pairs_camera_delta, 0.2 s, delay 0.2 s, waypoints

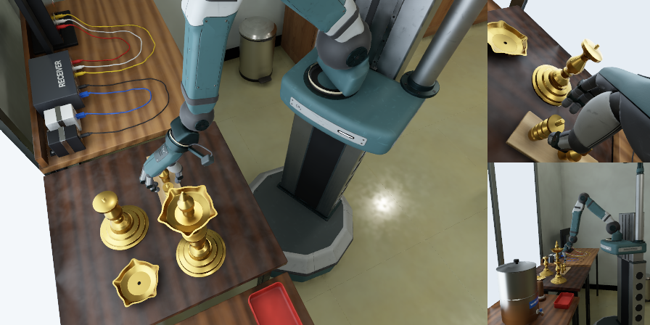R -204 54 847, -1 56 83, -93 30 -21, 42, tips 15 18 124, 21 75 125, 4 75 125. Base. Camera 855, 1 -56 -83

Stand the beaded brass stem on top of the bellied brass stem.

position x=+0 y=+18 z=+26 grip=-1 thumb thumb_x=+0 thumb_y=+0 thumb_z=+0 index index_x=+0 index_y=+0 index_z=+0 middle middle_x=+0 middle_y=+0 middle_z=+0 | base forward=+0 left=+0 turn_left=+0.0
